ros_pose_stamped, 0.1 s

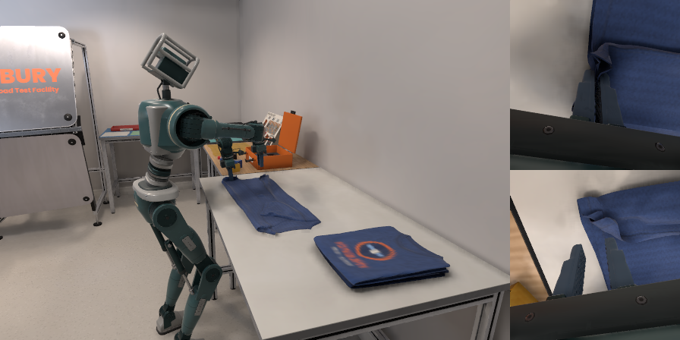R 554 38 90, 10 2 -99, -25 -97 -5, 24. L 380 73 25, 15 2 -99, -26 -96 -6, 4. Base. Camera -433 -1458 581, 51 81 -28, 84 -54 -1
right_pose: {position: {x: 0.5538, y: 0.0378, z: 0.0899}, orientation: {x: -0.990, y: 0.127, z: -0.051, w: 0.018}}
right_gripper: {position: 0.0241}
left_pose: {position: {x: 0.3797, y: 0.0735, z: 0.0248}, orientation: {x: -0.988, y: 0.135, z: -0.072, w: 0.020}}
left_gripper: {position: 0.0037}
base: {forward: 0.0000, left: 0.0000, turn_left: 0.000}

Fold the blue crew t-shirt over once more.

right_pose: {position: {x: 0.5547, y: 0.0361, z: 0.0859}, orientation: {x: -0.995, y: 0.084, z: -0.049, w: 0.014}}
right_gripper: {position: 0.0381}
left_pose: {position: {x: 0.3798, y: 0.0735, z: 0.0246}, orientation: {x: -0.988, y: 0.135, z: -0.072, w: 0.020}}
left_gripper: {position: 0.0000}
base: {forward: 0.0000, left: -0.0001, turn_left: 0.000}
